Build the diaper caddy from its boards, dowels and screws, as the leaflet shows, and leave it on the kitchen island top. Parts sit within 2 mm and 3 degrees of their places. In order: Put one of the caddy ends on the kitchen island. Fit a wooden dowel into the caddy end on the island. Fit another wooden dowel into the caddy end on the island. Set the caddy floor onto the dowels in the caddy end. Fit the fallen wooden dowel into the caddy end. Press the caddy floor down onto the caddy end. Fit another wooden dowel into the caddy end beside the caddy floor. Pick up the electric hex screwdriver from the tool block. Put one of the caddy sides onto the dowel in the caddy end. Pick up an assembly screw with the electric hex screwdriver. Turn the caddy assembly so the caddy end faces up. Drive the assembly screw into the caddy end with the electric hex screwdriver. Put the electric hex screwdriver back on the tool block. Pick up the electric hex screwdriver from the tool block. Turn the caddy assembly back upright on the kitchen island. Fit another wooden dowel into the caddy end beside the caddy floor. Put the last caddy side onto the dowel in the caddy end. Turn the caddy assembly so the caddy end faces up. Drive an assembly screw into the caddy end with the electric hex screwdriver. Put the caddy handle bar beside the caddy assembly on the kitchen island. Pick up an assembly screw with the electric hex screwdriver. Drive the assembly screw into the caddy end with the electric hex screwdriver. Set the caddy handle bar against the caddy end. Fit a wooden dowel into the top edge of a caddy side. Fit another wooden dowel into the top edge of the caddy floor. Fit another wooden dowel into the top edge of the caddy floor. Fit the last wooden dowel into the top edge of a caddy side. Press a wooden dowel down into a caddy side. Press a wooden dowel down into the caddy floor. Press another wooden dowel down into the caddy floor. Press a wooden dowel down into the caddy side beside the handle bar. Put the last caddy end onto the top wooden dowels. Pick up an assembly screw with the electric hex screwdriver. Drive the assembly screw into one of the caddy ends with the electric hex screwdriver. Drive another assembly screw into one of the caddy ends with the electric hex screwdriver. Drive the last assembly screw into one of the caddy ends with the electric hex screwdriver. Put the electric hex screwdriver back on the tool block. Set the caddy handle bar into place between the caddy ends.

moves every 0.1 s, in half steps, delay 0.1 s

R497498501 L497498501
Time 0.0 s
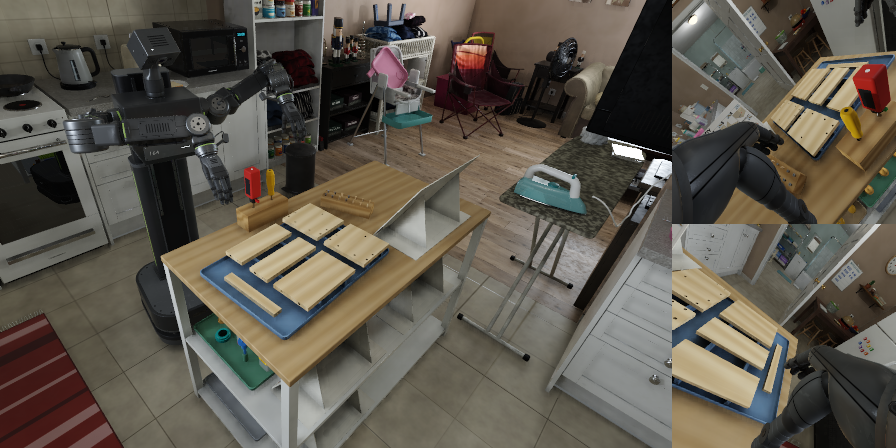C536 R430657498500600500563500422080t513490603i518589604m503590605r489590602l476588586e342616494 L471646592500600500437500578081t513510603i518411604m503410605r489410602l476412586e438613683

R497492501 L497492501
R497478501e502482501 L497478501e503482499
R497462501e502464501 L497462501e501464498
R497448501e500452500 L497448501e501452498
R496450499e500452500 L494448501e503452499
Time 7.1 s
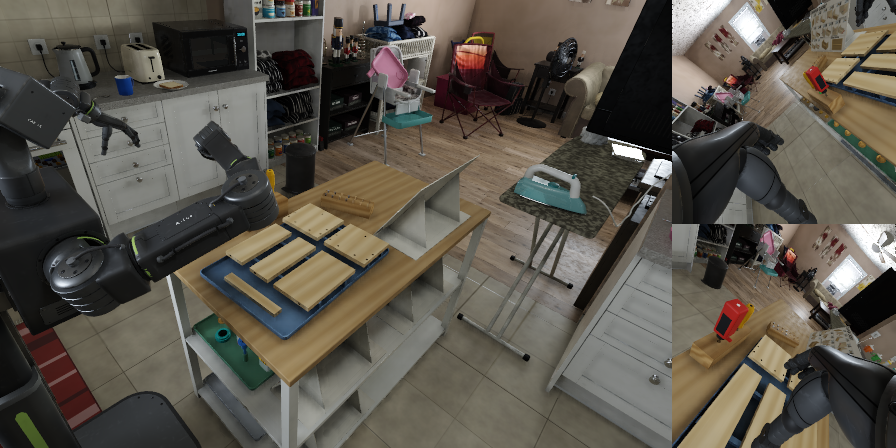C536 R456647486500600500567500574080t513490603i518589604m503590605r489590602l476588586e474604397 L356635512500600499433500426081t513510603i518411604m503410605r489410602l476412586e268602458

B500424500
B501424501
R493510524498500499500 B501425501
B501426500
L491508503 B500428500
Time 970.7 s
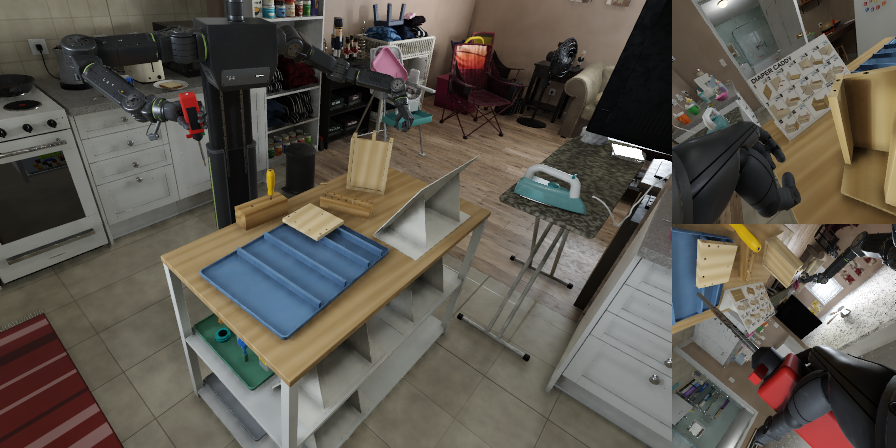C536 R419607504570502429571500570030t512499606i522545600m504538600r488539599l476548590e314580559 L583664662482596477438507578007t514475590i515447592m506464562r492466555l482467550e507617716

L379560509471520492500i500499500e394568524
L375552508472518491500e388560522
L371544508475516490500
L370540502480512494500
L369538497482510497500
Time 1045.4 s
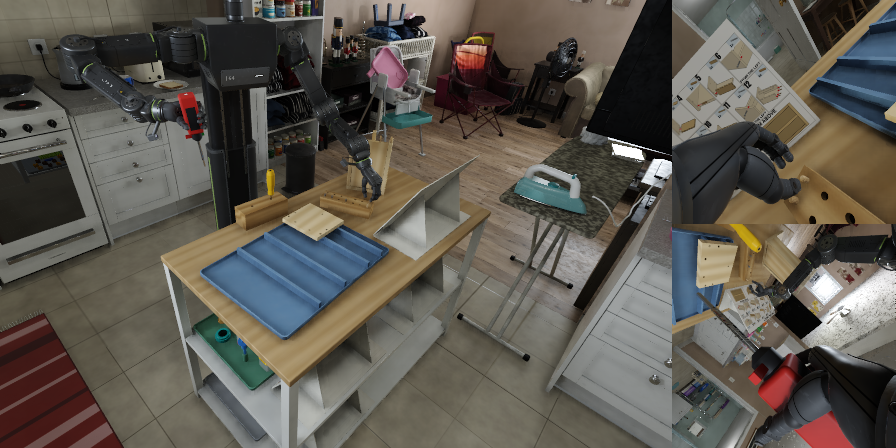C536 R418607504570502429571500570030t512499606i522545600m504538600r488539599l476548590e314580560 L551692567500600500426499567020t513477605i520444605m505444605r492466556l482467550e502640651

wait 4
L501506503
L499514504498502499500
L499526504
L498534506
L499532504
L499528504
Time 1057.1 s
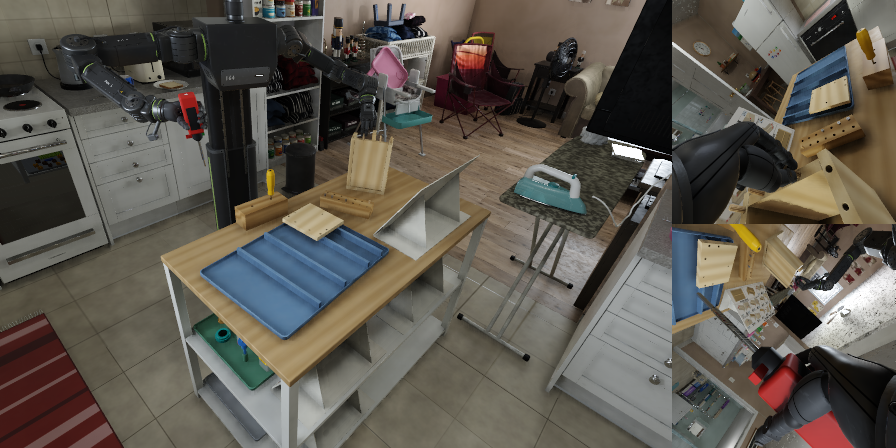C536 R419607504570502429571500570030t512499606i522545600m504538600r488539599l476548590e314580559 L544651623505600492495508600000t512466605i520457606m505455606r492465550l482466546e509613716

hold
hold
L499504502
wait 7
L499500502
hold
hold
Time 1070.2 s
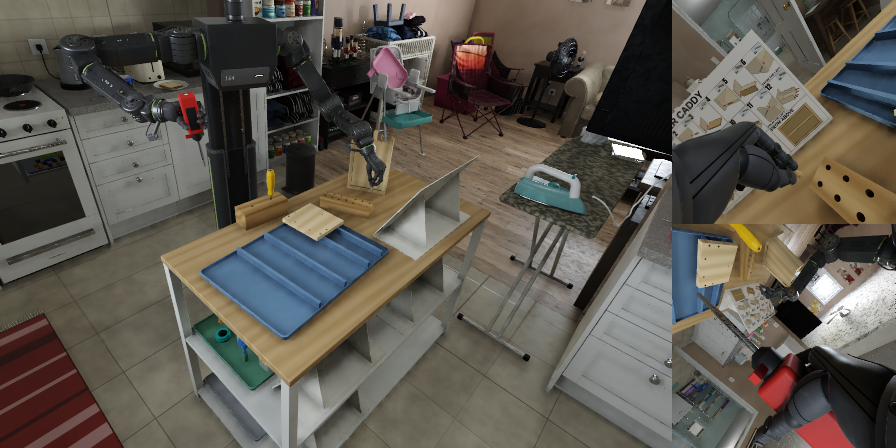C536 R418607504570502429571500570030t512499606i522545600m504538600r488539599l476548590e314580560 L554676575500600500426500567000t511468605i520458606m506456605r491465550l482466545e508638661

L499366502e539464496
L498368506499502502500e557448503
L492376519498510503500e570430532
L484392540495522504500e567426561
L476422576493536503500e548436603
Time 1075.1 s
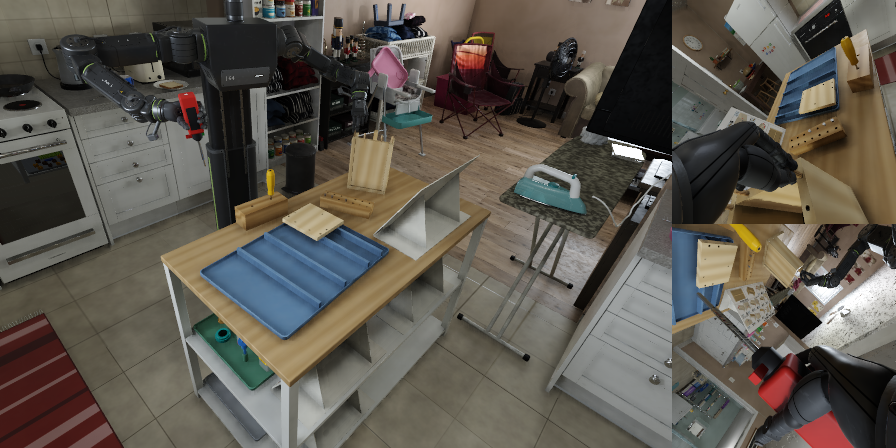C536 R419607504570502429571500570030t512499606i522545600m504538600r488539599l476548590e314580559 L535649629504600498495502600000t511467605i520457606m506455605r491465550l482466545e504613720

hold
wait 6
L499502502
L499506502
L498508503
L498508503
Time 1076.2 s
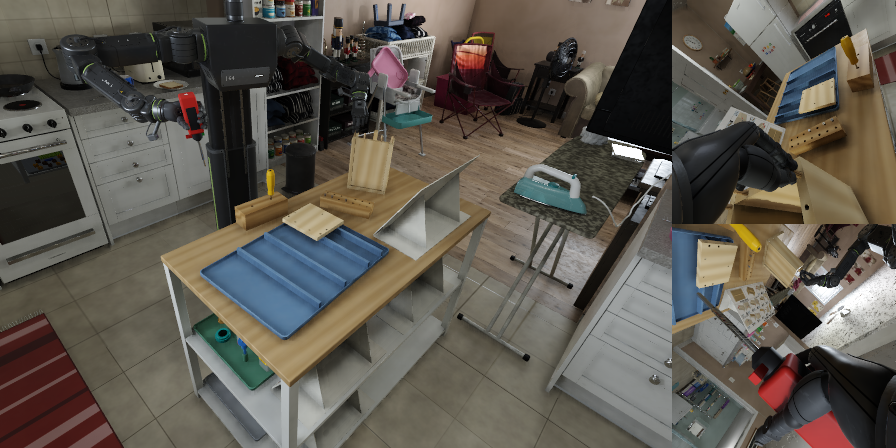C536 R419607504570502429571500570030t512499606i522545600m504538600r488539599l476548590e314580559 L535650628504600498495502600000t511467605i520457606m506455605r491465550l482466545e504613720

hold
hold
hold
hold
hold
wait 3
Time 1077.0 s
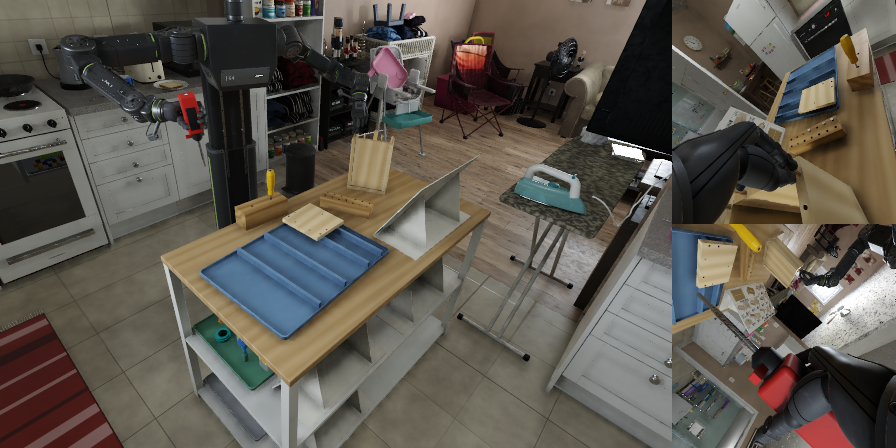C536 R419607504570502429571500570030t512499606i522545600m504538600r488539599l476548590e314580559 L535650628504600498495502600000t511467605i520457606m506455605r491465550l482466545e504613720

L501500503
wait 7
Lt502491497i499502499
Lt502496498i500499499m499500499r500500501l501500501
Lt502504499i500493500m500494500r500501504
Lt501509499i501488500m500490500l501502503
Lt501510500i500489500m500490501r500500502
L499498502i500490499m500493500r500500502l500501502
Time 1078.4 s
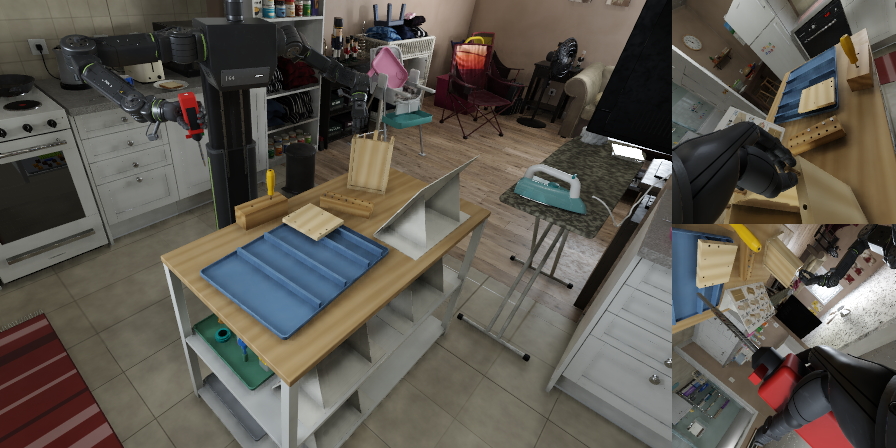C536 R419607504570502429571500570030t512499606i522545600m504538600r488539599l476548590e314580559 L535651629504600498495502600014t512473604i520448606m505447605r491466553l482468548e504613720

Li499496499m500497500r500500502l500500501
Lt500501500i500499499l500500501
Ll500500501
hold
hold
hold
Ll501499501
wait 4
L499480504
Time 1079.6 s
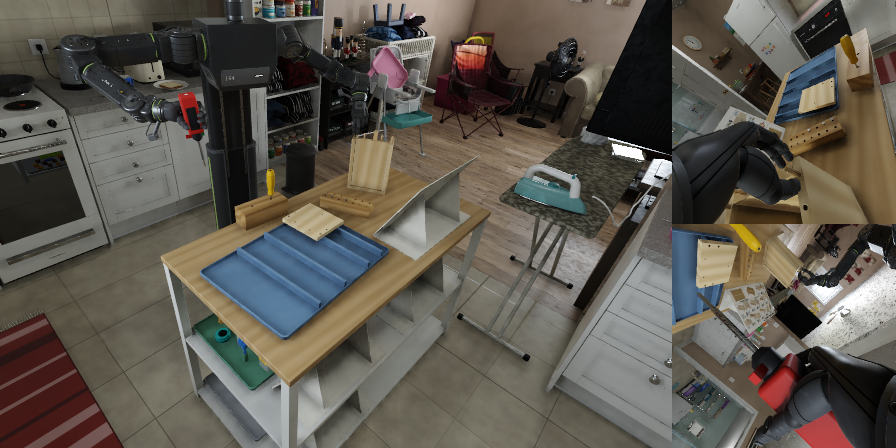C536 R419607504570502429571500570030t512499606i522545600m504538600r488539599l476548590e314580559 L535651628504600498495502600021t512477604i520444605m505444605r491466555l482467550e504613720

L498462503
L498452503
L499456502
L499470502
hold
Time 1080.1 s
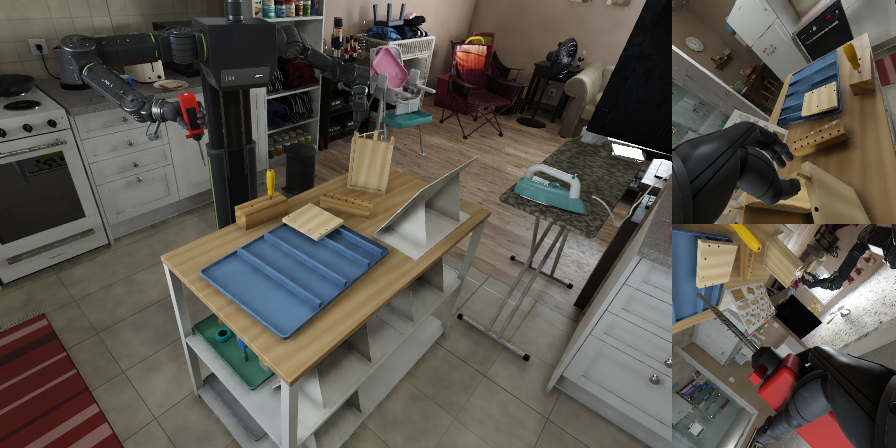C536 R419607504570502429571500570030t512499606i522545600m504538600r488539599l476548590e314580559 L535643629504600498495502600021t512477604i520444605m505444605r491466555l482467550e505612720

hold
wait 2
Lt504498500i500497501
Lt523489498i501484501m500489503r500501504l500500501
Lt539473488i502457493m500466503r499493529l500500512
Lt540458474i502448483m499442491r495457545l494483533
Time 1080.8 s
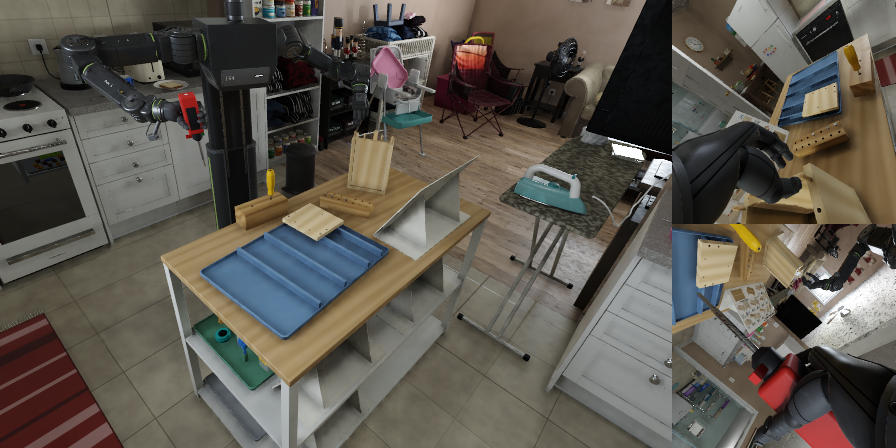C536 R419607504570502429571500570030t512499606i522545600m504538600r488539599l476548590e314580559 L535642628504600498495502600023t525472604i521435606m506439607r491467557l482467551e506611720

Lt520450464i501453477m498445483r494420528l484449532
Lt499458466i500476484m498460478r495418500l483432510
Lt488474479r498448481l486446491
Lt493491492i499502502m500494494l494475487
Lt496504503i494519515m499517512r500504502l498496496
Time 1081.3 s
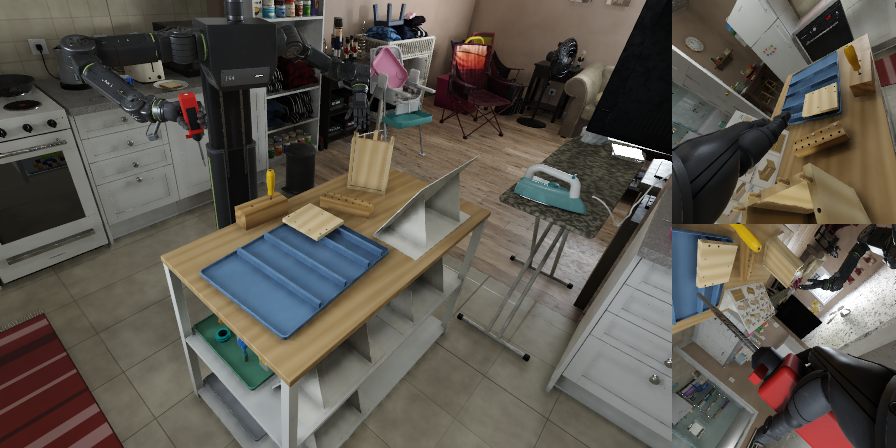C536 R419607504570502429571500570030t512499606i522545600m504538600r488539599l476548590e314580559 L535642628504600498495502600024t550415563i522383585m504374588r485381585l465402576e506611720

Lt495517510i491546522m499557516r502540516l502518511
Lt486529511i494565517m501583490r504575499l510549510
Lt476537503i498559506m502570466r506577468l516564484
Lt476533496i500534497m503536462r505546454l514549468
Lt483523496
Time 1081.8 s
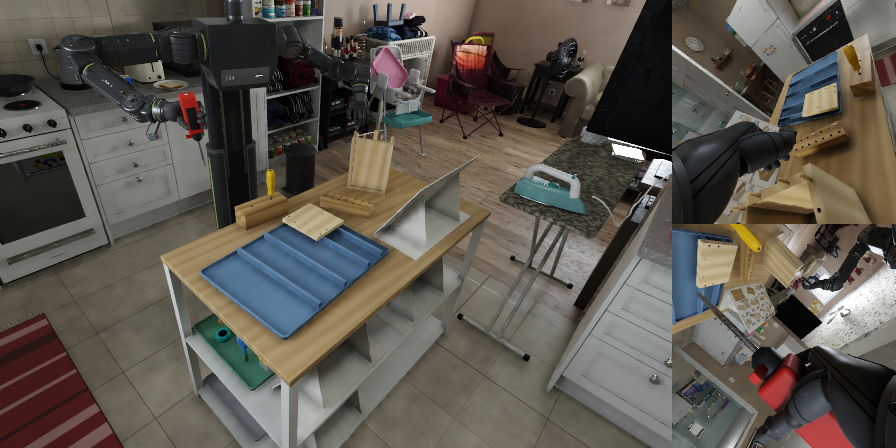C536 R419607504570502429571500570030t512499606i522545600m504538600r488539599l476548590e314580559 L535642628504600498495502600000t532445573i515452607m505460578r491462578l475459577e506611720

Lt491510497i500503499m500502494
Lt495504498m500501495r500500496l501501495
L499500504494500501500t498501498l500500496
L501500506488498504500t499501499
L501504506477494508500t499500498
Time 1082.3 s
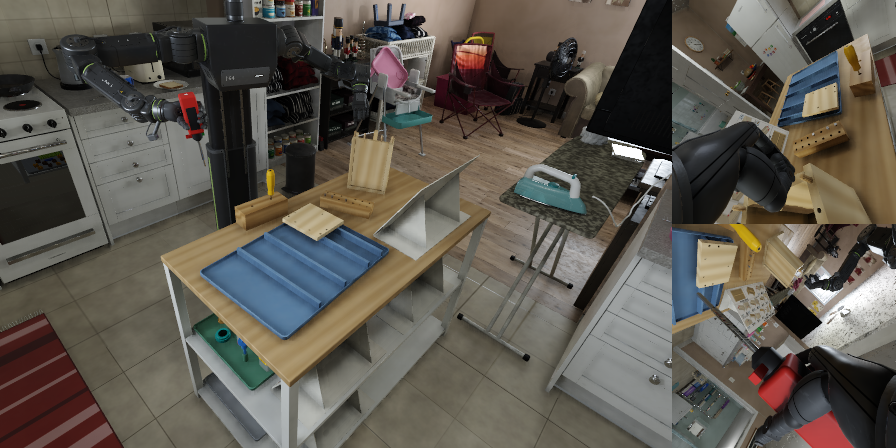C536 R419607504570502429571500570030t512499606i522545600m504538600r488539599l476548590e314580559 L535642629503600496495504600000t520463570i515460605m505464563r492466555l481468552e504613721

L503508507466490511500
L504508505463490511500
L504508505464490509500t499500499
L502506504473494508500
L502506504479494505500
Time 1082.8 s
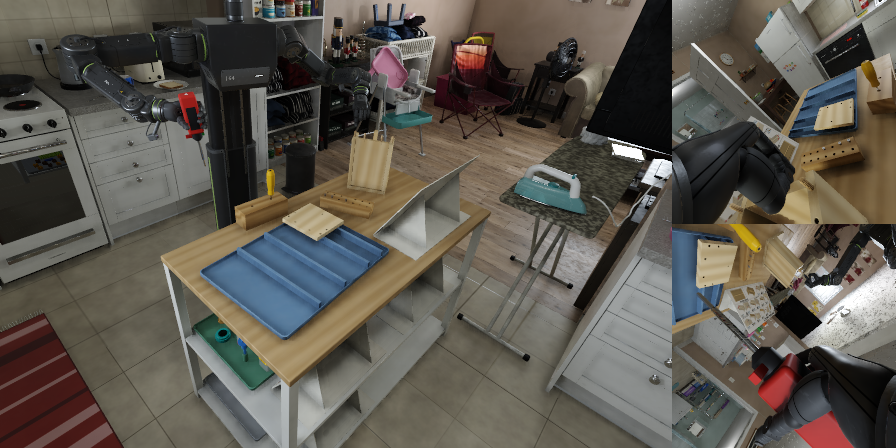C536 R419607504570502429571500570030t512499606i522545600m504538600r488539599l476548590e314580559 L535643628497596473488526596000t518463568i515460604m505464562r492466555l481468551e493622722

L501504503488496504500
hold
L498500503497500501500
hold
hold
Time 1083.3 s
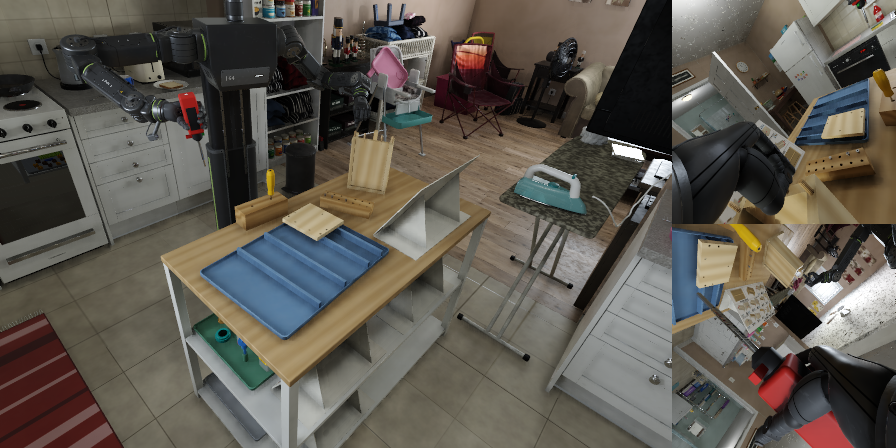C536 R419607504570502429571500570030t512499606i522545600m504538600r488539599l476548590e314580559 L535644628496594466485533593000t518463568i515460604m505464562r492466555l481468551e490624721

hold
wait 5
L501510503
L501520503
L501522503
L501518503
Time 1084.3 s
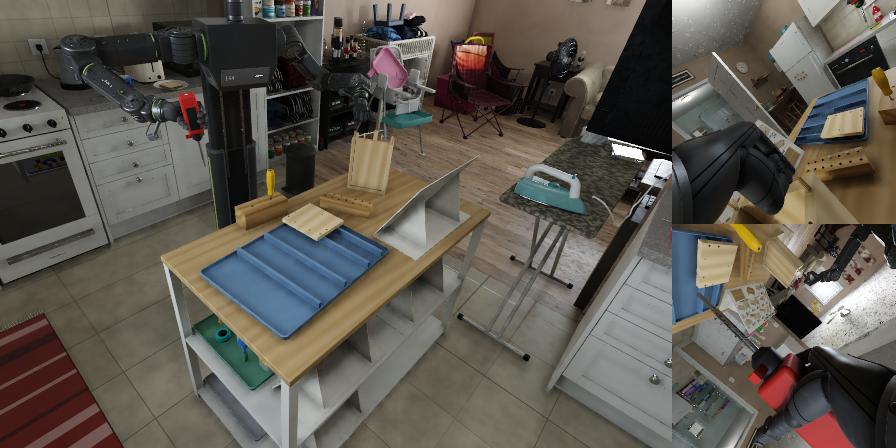C536 R419607504570502429571500570030t512499606i522545600m504538600r488539599l476548590e314580559 L536647628496594466486533593000t518463568i515461604m505464562r492466555l481468551e490625721

L501518503
L499522504
L498526503
L498532503
L501536503
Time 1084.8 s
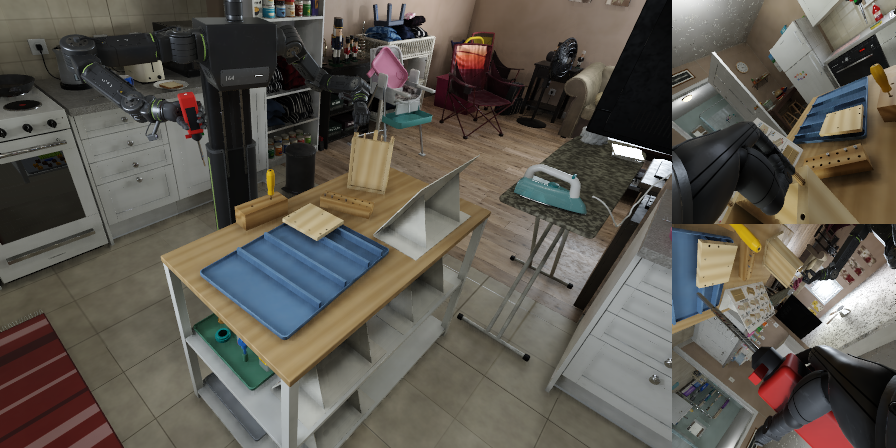C536 R418607504570501429571500570030t512499606i522545600m504538600r488539599l476548590e314580559 L535650628496594466486533593000t518463568i515460604m505464562r492466555l481468551e489626721

L501538503
L502538501
L502540501i499498500
L503540502
L503542502
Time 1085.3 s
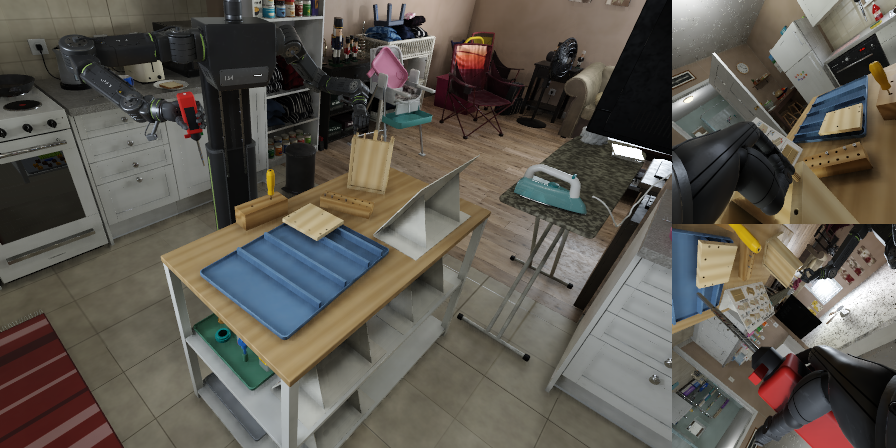C536 R417607504570501429571500570030t512499606i522545600m504538600r488539599l476548590e314580559 L535652628497594465486534593000t518463568i514460604m505464562r492466555l481468551e488627720

Li499497501
hold
hold
L503516499i499500500
L506496499i500501499
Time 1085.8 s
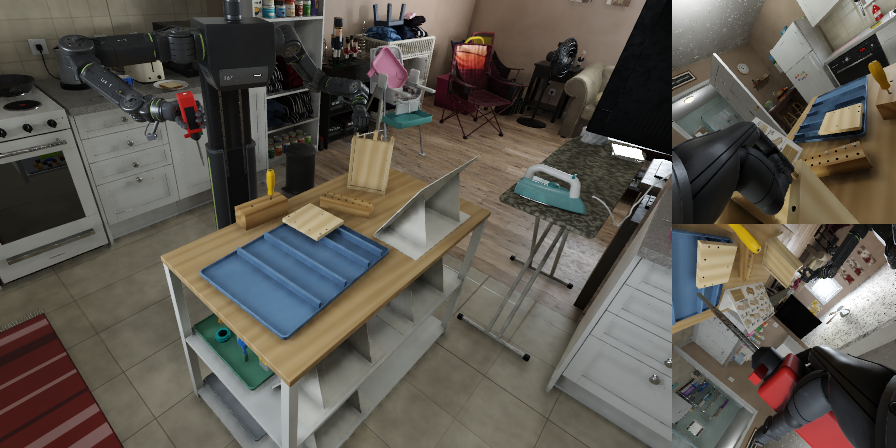C536 R417606504570501429571500570030t512499606i522545600m504538600r488539599l476548590e314580559 L535653629497594465486534593000t518463568i514457605m505464562r492466555l481468551e488627720

L518476491i500502499
L532460486501502503500
L541468482501502503500i500501500
L546490483
L540508484502500501500
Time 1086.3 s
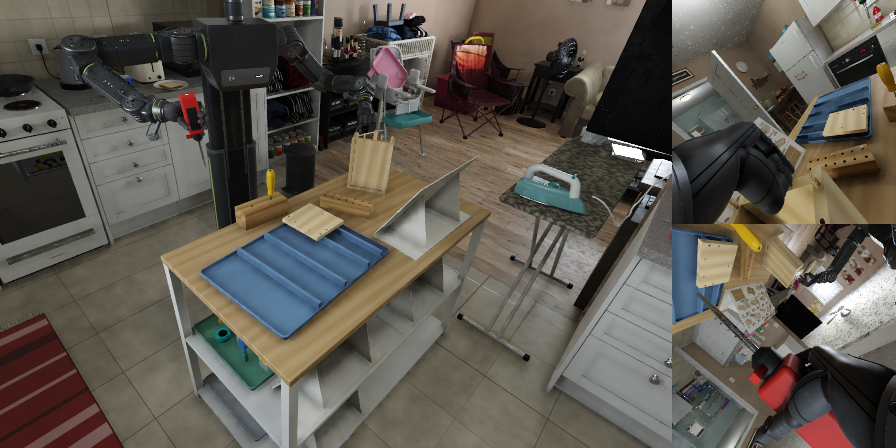C536 R419607504570502429571500570030t512499606i522545600m504538600r488539599l476548590e314580559 L542648626494594467486532594000t518463568i514459605m505464562r492466555l481468551e495625718

L532512488
L519508494
hold
Li500498501
L502500504
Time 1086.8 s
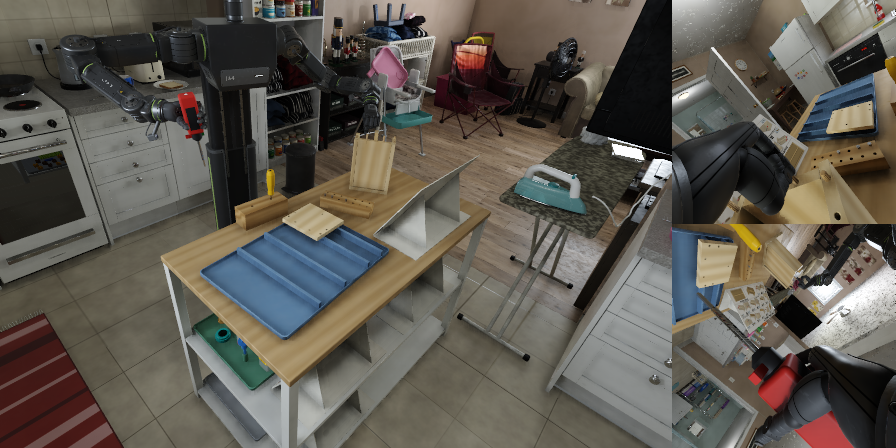C536 R418607504570502429571500570030t512499606i522545600m504538600r488539599l476548590e314580559 L546650623494594467486532594000t518463568i515462604m505464562r492466555l481468551e499624715

hold
Li499497501
hold
hold
Li499497501
hold
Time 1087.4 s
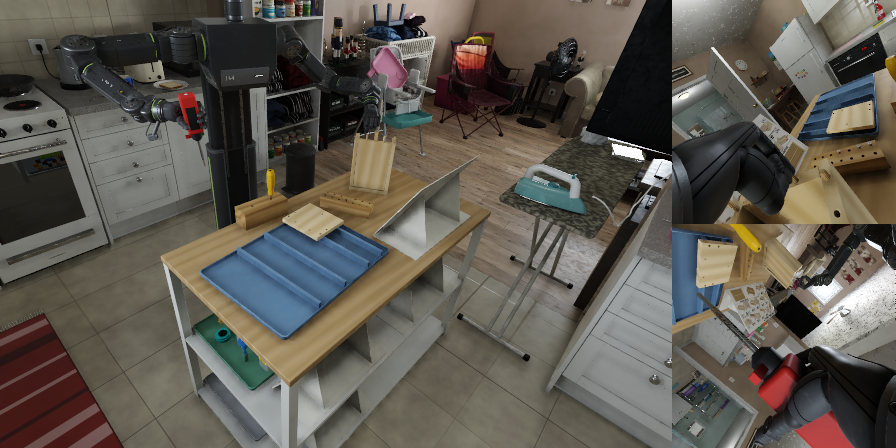C536 R419607504570502429571500570030t512499606i522545600m504538600r488539599l476548590e314580559 L546650624494594467486532594000t518463568i515461604m505464562r492466555l481468551e499624715

Li499496501
hold
L501498503
L502486501
L503472499
L508472496499500497500i499495502
L510484492498500496500
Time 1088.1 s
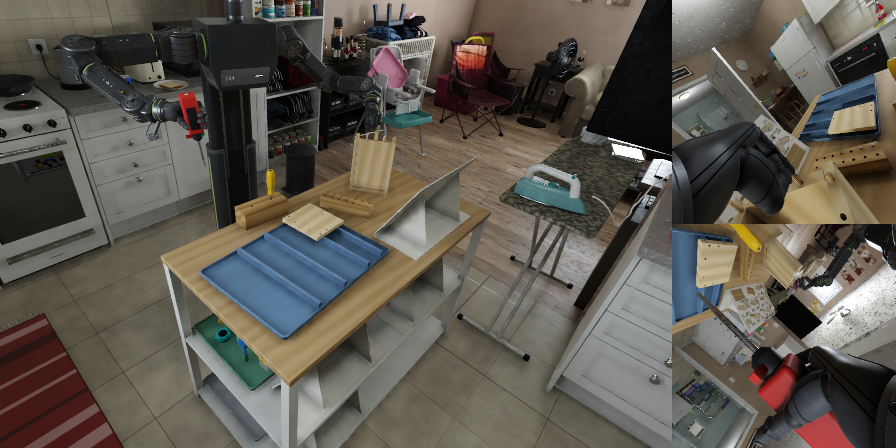C536 R419607504570502429571500570030t512499606i522545600m504538600r488539599l476548590e314580559 L547647623494594467486532594000t518463568i514460605m505464562r492466555l481468551e500623715

L509496494i500499500
Li500502499
L502500501
Li500503499
hold
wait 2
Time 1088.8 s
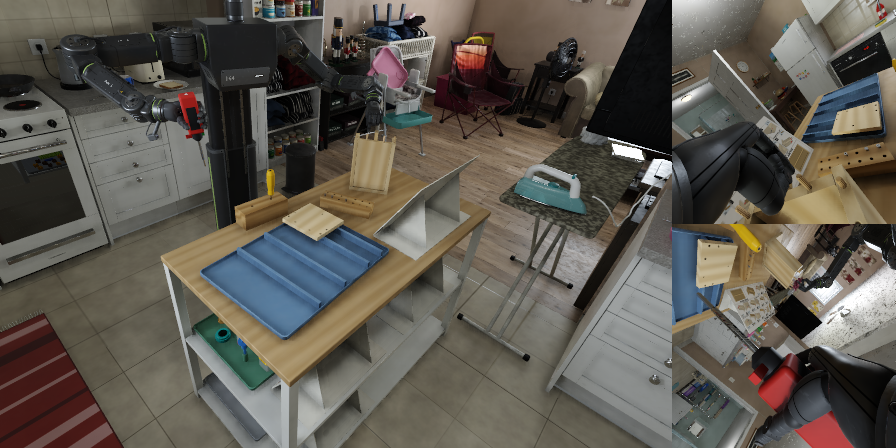C536 R419607504570502429571500570030t512499606i522545600m504538600r488539599l476548590e314580559 L548646622496594466486533593000t518463568i515461604m505464562r492466555l481468551e501623714

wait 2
Li500499500
hold
L498500503i500500501
L498502503i500501500
L496506502499498502500
L496510502i500501500
L498514503i500499501
L498518503e497500501
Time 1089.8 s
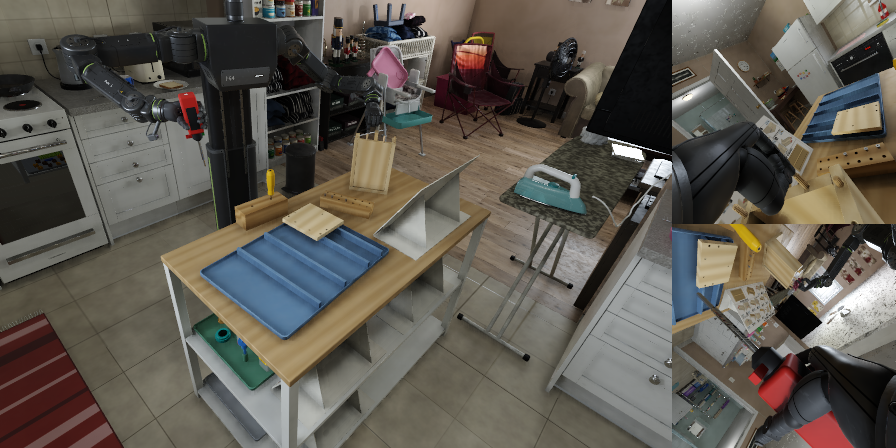C536 R419607504570502429571500570030t512499606i522545600m504538600r488539599l476548590e314580559 L548648622495594466485533593000t518463568i515461604m505464562r492466555l481468551e500624714

L499522502
L499528502
L501534503i499498501
L501538503
L501540503
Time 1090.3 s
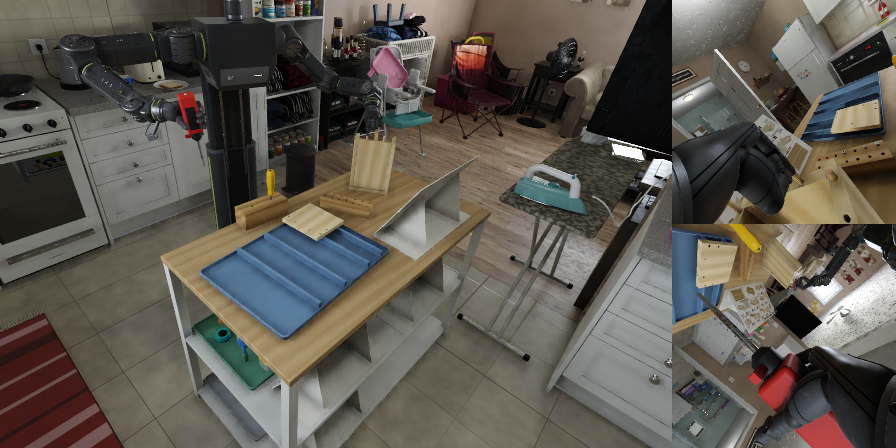C536 R418607504570501429571500570030t512499606i522545600m504538600r488539599l476548590e314580559 L548651622496594465485534593000t518463568i515461604m505464562r492466555l481468551e500625714

L501542503
L502544501
L502544501
L503544499
L503542499i500501500
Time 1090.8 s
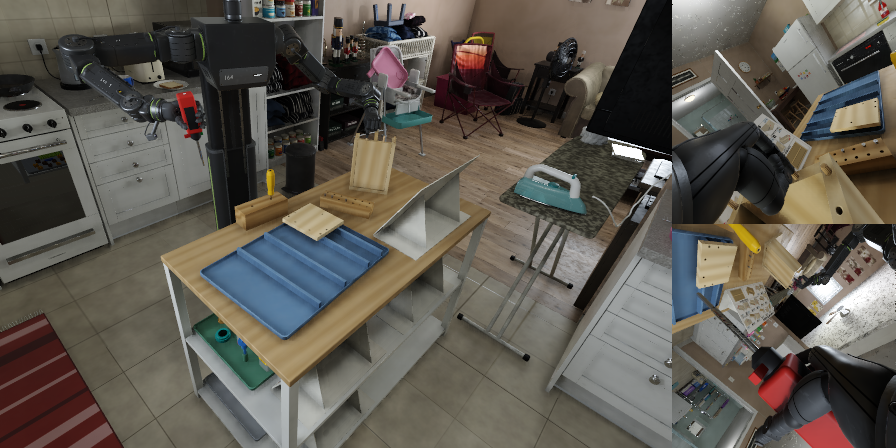C536 R417607504570501429571500570030t512499606i522545600m504538600r488539599l476548590e314580559 L547653623496593464485535593000t518463568i514459605m505464562r492466555l481468551e499626714

hold
hold
L503520499
L506498499
L509468497
L519442496i500502499
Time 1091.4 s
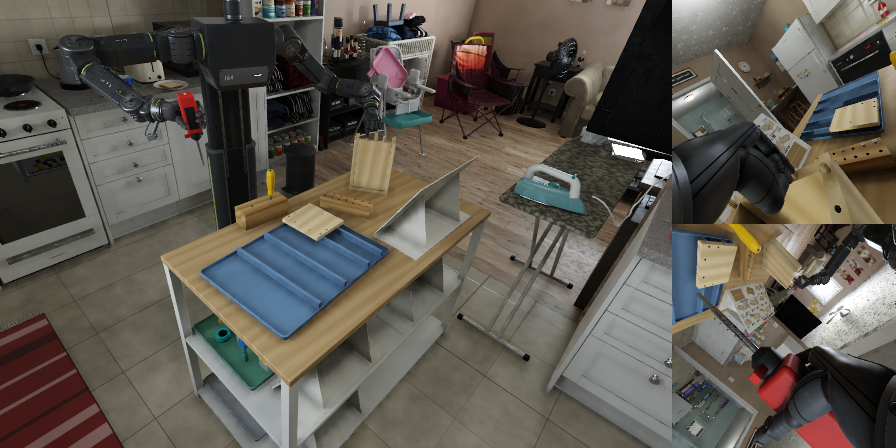C536 R418607504570501429571500570030t512499606i522545600m504538600r488539599l476548590e314580559 L548652623495594466485534593000t518463568i514460605m505464562r492466555l481468551e500625714

L542442495
L568464493i500499500
L576488492i500499501
L573500492
L554504496
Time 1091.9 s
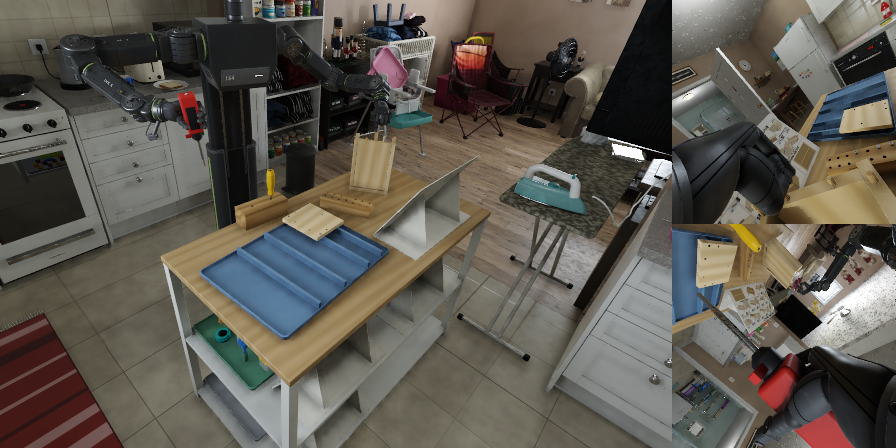C536 R418607504570502429572500570030t512499606i522545600m504538600r488539599l476548590e314580559 L559645620495594466485533593000t518464568i515462604m505464562r492466555l481468551e510621709

L534506499499500497500i500498501
L514504500
hold
hold
hold
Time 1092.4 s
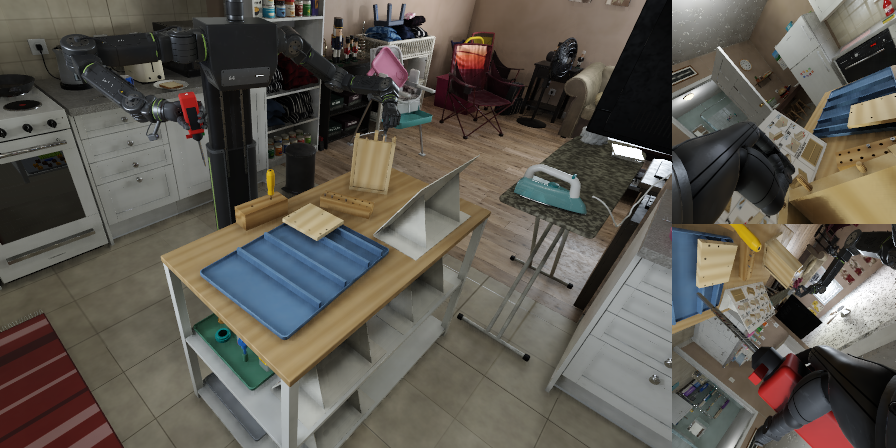C536 R419607504570502429571500570030t512499606i522545600m504538600r488539599l476548590e314580560 L565646620496594466486533593000t518463568i515459605m505464562r492466555l481468551e512620706

hold
hold
hold
hold
hold
hold
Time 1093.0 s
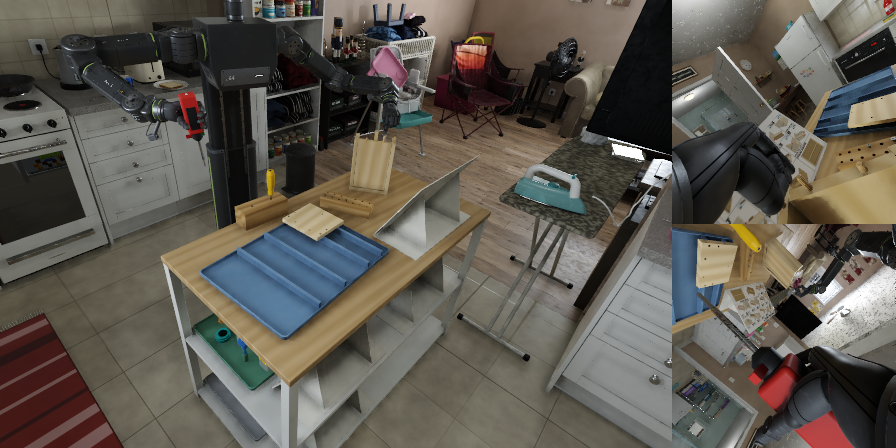C536 R419607504570502429571500570030t512499606i522545600m504538600r488539599l476548590e314580559 L565646620496594466486533593000t518463568i515459605m505464562r492466555l481468551e512620706

L498504503
L496508502
L496512502
L499514502
L499518502
L499522502
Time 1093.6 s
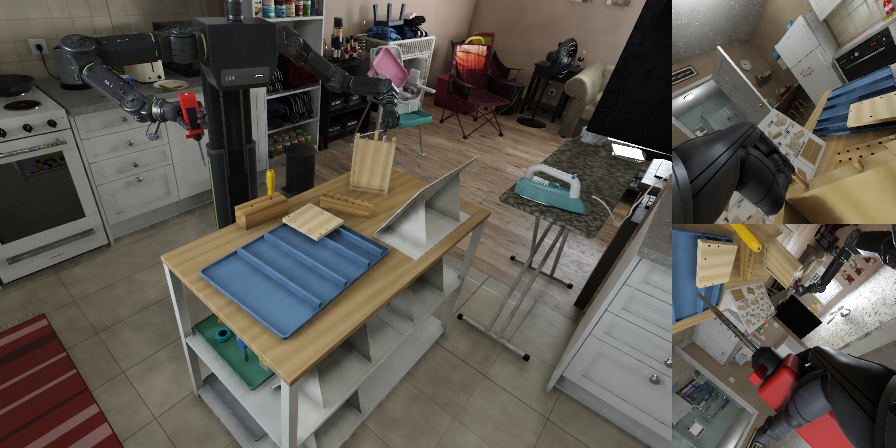C536 R419607504570502429571500570030t512499606i522545600m504538600r488539599l476548590e314580559 L565648620496594466486533593000t518463568i515459605m505464562r492466555l481468551e511621706

L498526503
L498532503
L499536502502500501500
L501540503i499501500
L501542503
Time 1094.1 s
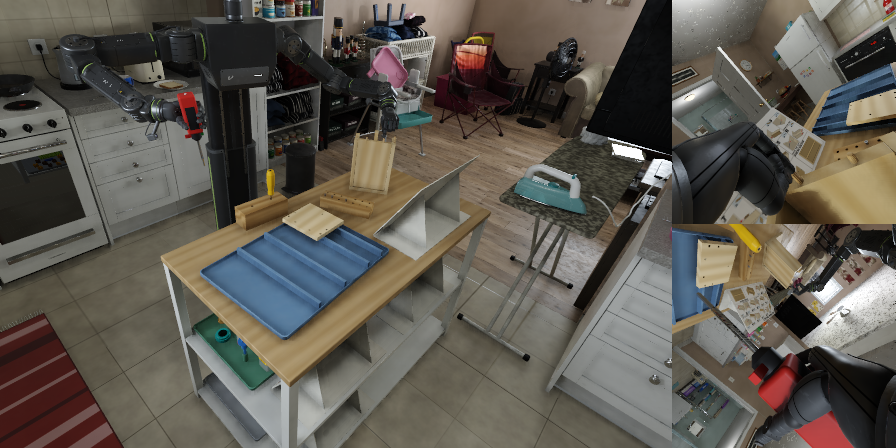C536 R418607504570501429571500570030t512499606i522545600m504538600r488539599l476548590e314580559 L565651620496594465486534593000t518463568i515459605m505464562r492466555l481468551e510623705

L502544501
L502546501i500502499
L503546502
L503544502i500501500
Li499499500
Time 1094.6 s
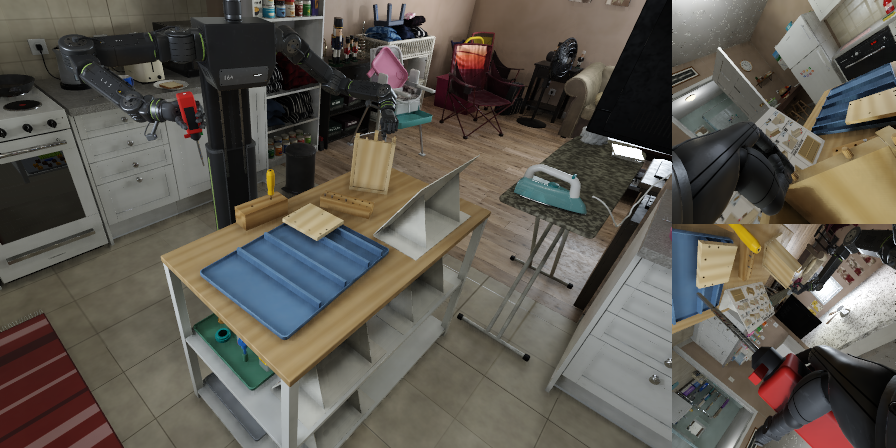C536 R417607504570501429571500570030t512499606i522545600m504538600r488539599l476548590e314580559 L564652620497593464486535593000t518463568i514458605m505464562r492466555l481468551e510624704

Li500504499
L503540499
Li501506498
Li501506498
L503544499i501506498
L503546499e498506499
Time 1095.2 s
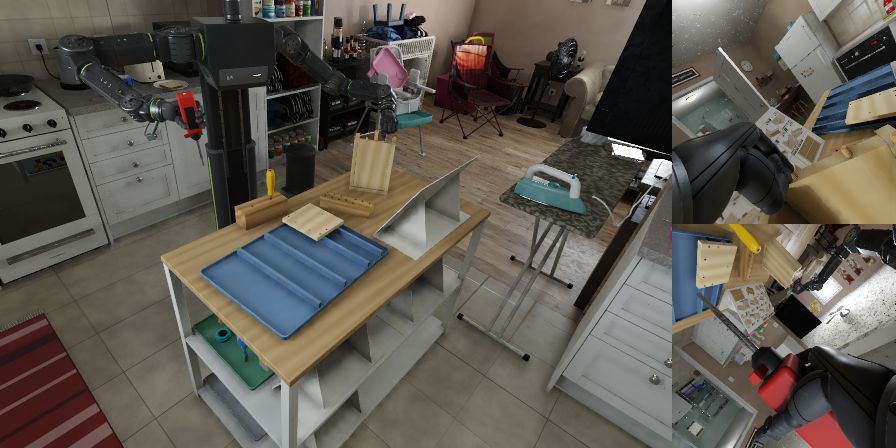C536 R417607504570501429571500570030t512499606i522545600m504538600r488539599l476548590e314580559 L564653620497593464486535593000t518463568i514458605m505464562r492466555l481468551e510624704

Li501507498
hold
hold
hold
L502522501
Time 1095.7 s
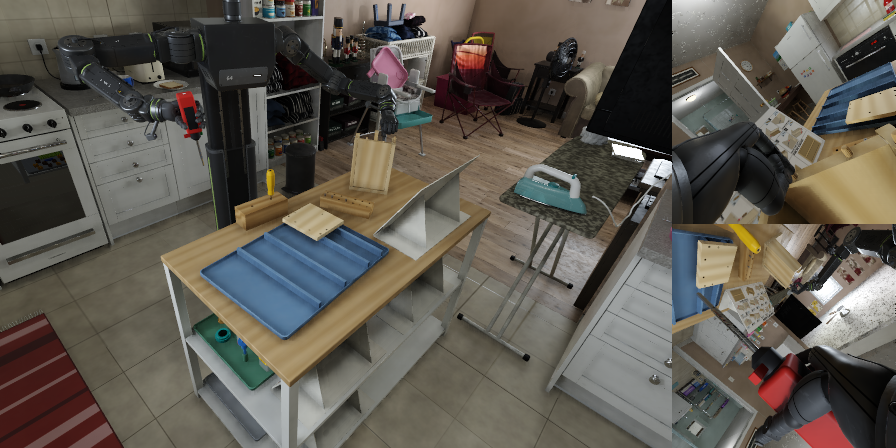C536 R417607504570501429571500570030t512499606i522545600m504538600r488539599l476548590e314580559 L565653620497593464486535593000t518463568i515460604m505464562r492466555l481468551e510623705

L503498502i501505498
L512468504
L524442504
L540440506i500501500
L549464507t500499500i499496502
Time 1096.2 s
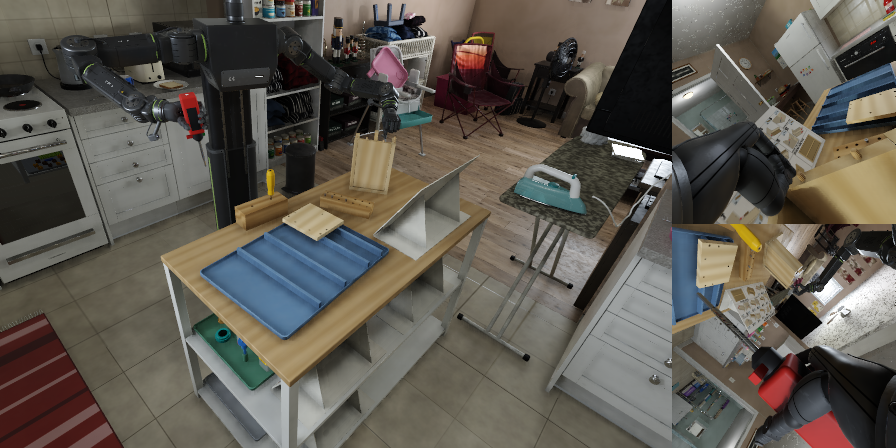C536 R419607503570502429571500570030t512499606i522545600m504538600r488539599l476548590e314580559 L568648620495594466485533593000t518464568i515464603m505464562r492466555l481468551e514620705

L546490507i499495502
L535504505
L520506502
hold
hold
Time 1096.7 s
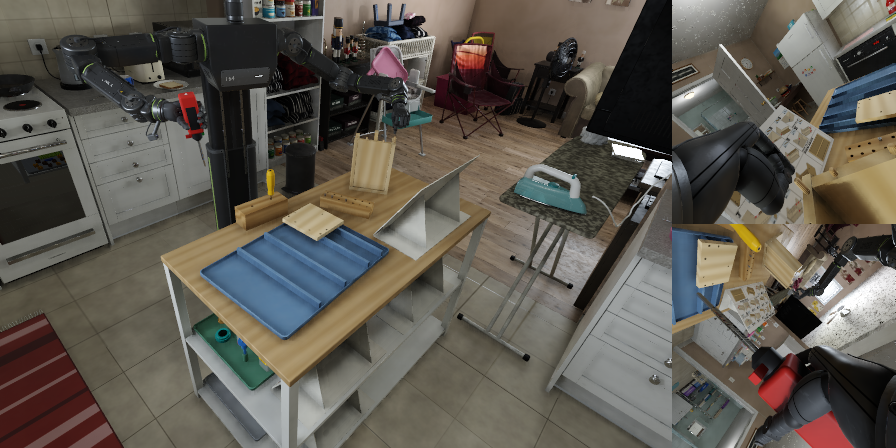C536 R419607504570502429571500570030t512499606i522545600m504538600r488539599l476548590e314580560 L576646620495594466486533593000t518463568i514460605m505464562r492466555l481468551e517618701

hold
hold
hold
hold
hold
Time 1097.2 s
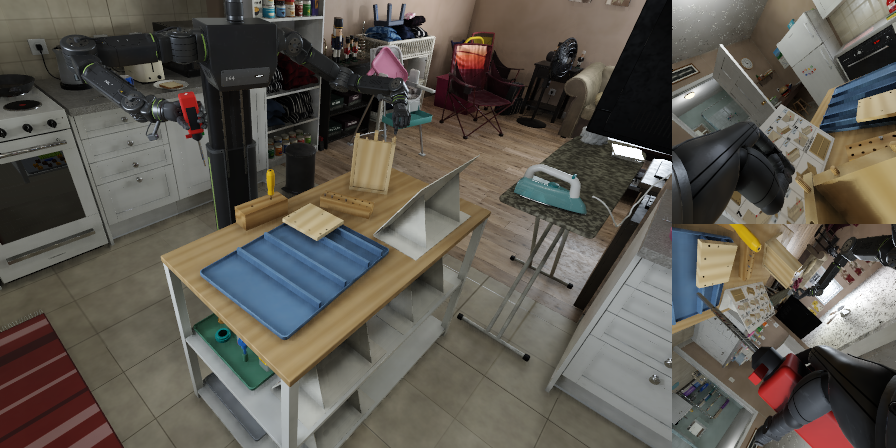C536 R419607504570502429571500570030t512499606i522545600m504538600r488539599l476548590e314580560 L576646620495594466486533593000t518463568i514460605m505464562r492466555l481468551e517618701

hold
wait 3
L499504504
L501508503
L501512503
L501514503
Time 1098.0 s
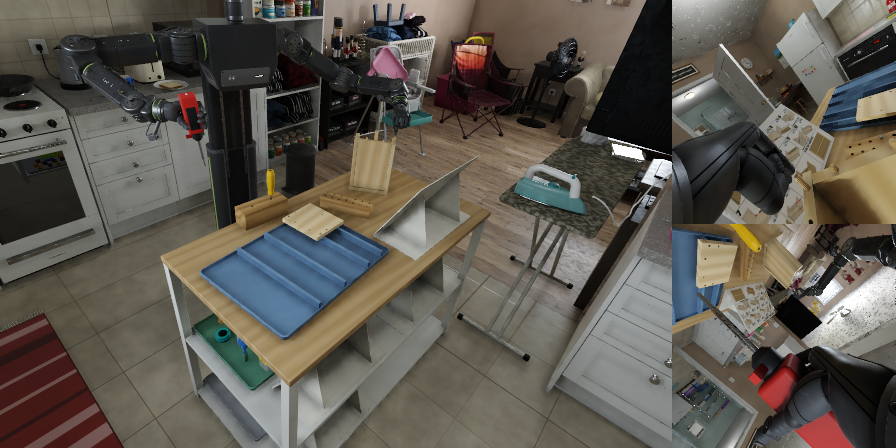C536 R419607504570502429571500570030t512499606i522545600m504538600r488539599l476548590e314580560 L576647620495594466486533593000t518463568i514460605m505464562r492466555l481468551e517619700

L499518504
L498520503
L498526503
L499532502
L499536502i500501500
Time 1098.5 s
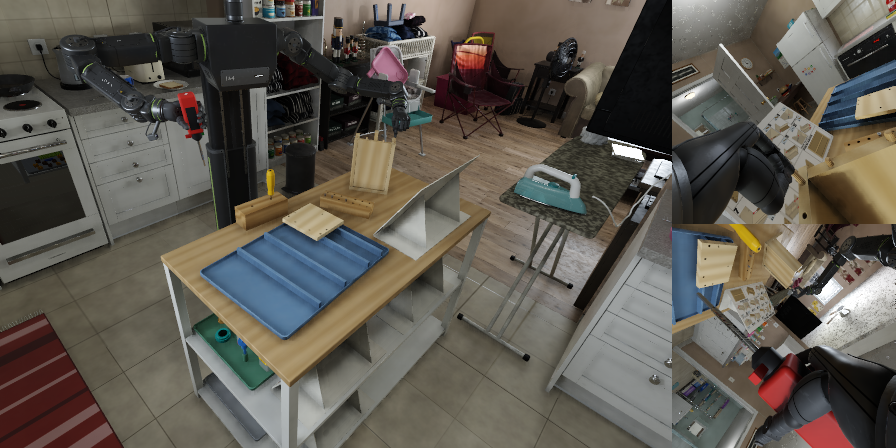C536 R418607504570501429571500570030t512499606i522545600m504538600r488539599l476548590e314580559 L576650621496594465486534593000t518463568i514459605m505464562r492466555l481468551e517620699

L500540500
L500542500
L502544501
L501546503
L501548503
